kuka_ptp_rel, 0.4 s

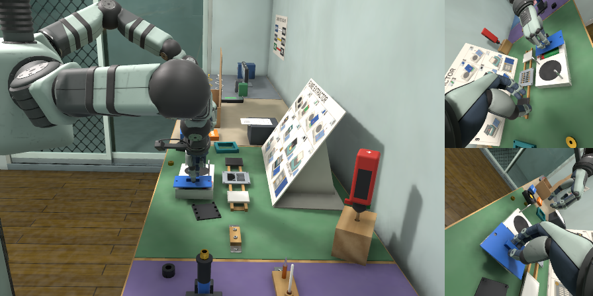R joints 114 62 51 129 33 4 -88, 405 -163 59, 0 0 -100, 53 85 0, 7, tips 12 30 105, 20 49 106, 5 50 105, -8 35 48. L joints 120 18 44 89 12 -28 -79, 528 11 125, 0 0 -100, -20 98 0, 20, tips 12 -23 105, 20 -55 106, 5 -56 105, -9 -34 56. Torso joints 714. Base. Camera -9 -966 495, 49 79 -36, 85 -52 3

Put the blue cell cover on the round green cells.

R: PTP_REL {A1 -1.29, A2 -3.21, A3 1.04, A4 -2.23, A5 -0.87, A6 -0.43, A7 0.96}
R: GRIP(0.1)
L: PTP_REL {A1 -0.05, A2 0.05, A3 -0.03, A4 0.01, A5 -0.04, A6 0.02, A7 -0.05}
